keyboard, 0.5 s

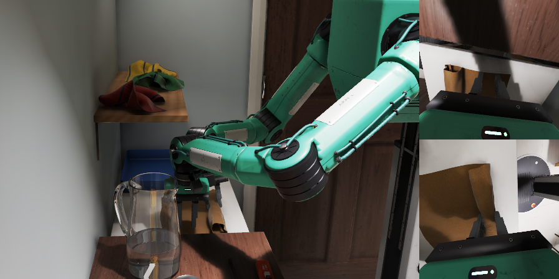R 26 593 1262, 20 98 2, 98 -20 10, 26. L -48 579 1112, 0 100 0, -99 0 -11, 27. Base. Camera 618, 1 30 96, 100 -2 0

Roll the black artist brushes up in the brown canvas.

R> r2 z18
